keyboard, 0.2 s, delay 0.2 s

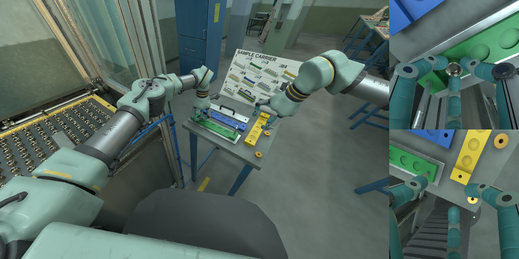R 288 372 388, -15 96 22, 66 27 -70, 48, tips 0 -47 147, 21 12 147, -21 12 147. L 36 495 545, 0 100 0, 81 0 -59, 20, tips 0 17 146, 16 -8 146, -16 -9 146. Base. Head 8 47. Camera 532, 0 73 68, 100 0 0

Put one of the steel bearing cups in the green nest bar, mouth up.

R> x1 L> z4 thumb 0 4 1 index 3 -3 0 middle -4 -2 1
